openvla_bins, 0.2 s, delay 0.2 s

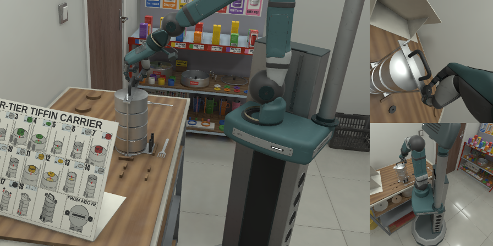R -170 -155 1343, -13 68 72, -98 4 -22, 13, tips 15 28 124, 15 67 126, 7 44 74. Base. Camera 1620, 6 -89 -45

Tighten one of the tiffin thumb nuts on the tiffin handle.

128 128 129 84 172 159 0 129 138 126 130 117 125 128 128 125 128 128 128
